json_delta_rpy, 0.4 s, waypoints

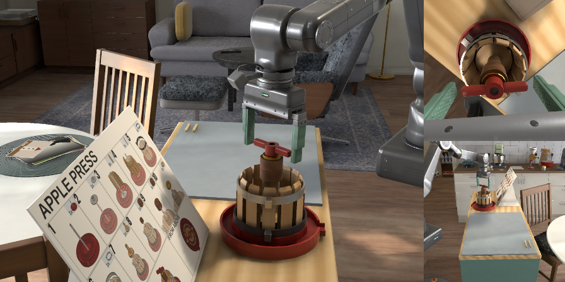R 208 612 190, 1 0 -100, 98 -20 1, 110. Base. Camera -258 1418 561, 56 -74 -36, -80 -60 -1

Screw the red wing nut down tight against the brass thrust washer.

{"arm": {"position": {"x": 0.6, "y": 0.2, "z": 0.3}, "rotation": {"roll": -0.1, "pitch": 0.0, "yaw": 0.0}, "grip": 0.64}, "base": {"forward": 0.0, "left": -0.2, "turn_left": 0.0}}
